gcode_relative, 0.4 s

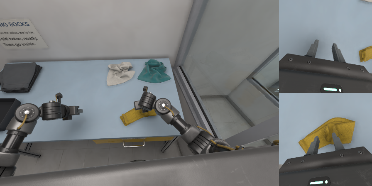R 506 -63 889, 37 7 -93, 10 -99 -3, 42. L 497 334 920, 42 -9 -90, -3 -100 9, 44. Base. Head -6 56. Camera 121 -7 1624, 55 -6 -83, -10 -99 0

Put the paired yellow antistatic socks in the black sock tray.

T1 G91 G1 X3.9 Y-53.7 Z-5.7 A3.1 B0.1 C-6.7 S41.8
